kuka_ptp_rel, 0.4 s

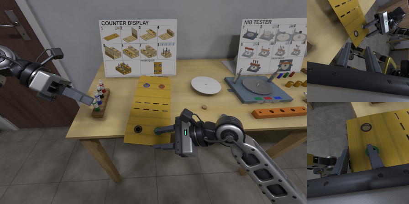R joints 6 29 -27 130 -118 68 -45, 334 -16 823, 20 81 -55, 97 -10 20, 42. L joints 38 61 -27 105 -60 83 -15, 396 197 940, -6 -81 -58, -73 -36 58, 32. Torso joints 330. Base. Head 0 45. Camera 122 0 1205, 71 0 -70, 0 -100 0

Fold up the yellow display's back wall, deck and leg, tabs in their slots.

R: PTP_REL {A1 -8.40, A2 9.09, A3 9.26, A4 -1.11, A5 11.10, A6 -9.72, A7 -25.11}
R: GRIP(37.5)
L: PTP_REL {A1 13.22, A2 -16.41, A3 -9.10, A4 -22.81, A5 4.36, A6 13.69, A7 -2.71}
